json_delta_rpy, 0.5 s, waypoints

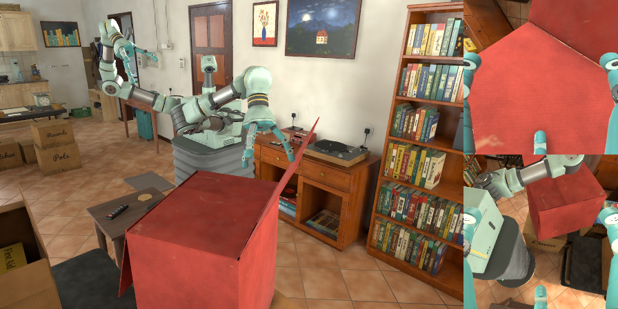R 333 -81 1559, -13 76 -63, 92 -14 -37, 142, tips 0 -82 147, 71 41 147, -71 41 147. L 343 656 1358, 33 44 -83, -6 -87 -49, 142, tips 0 82 147, 71 -41 147, -70 -41 146. Camera 927 1199 1672, -61 -70 -35, -75 66 -1

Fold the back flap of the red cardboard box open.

{"right": {"position": {"x": 0.1, "y": 0.6, "z": -0.1}}, "left": {"position": {"x": -45.5, "y": 70.2, "z": -90.4}, "rotation": {"roll": 3.0, "pitch": 5.5, "yaw": -5.5}, "thumb": {"thumb_x": 0.0, "thumb_y": 0.1, "thumb_z": -0.1}, "middle": {"middle_x": -0.9, "middle_y": -0.8, "middle_z": -0.3}}}
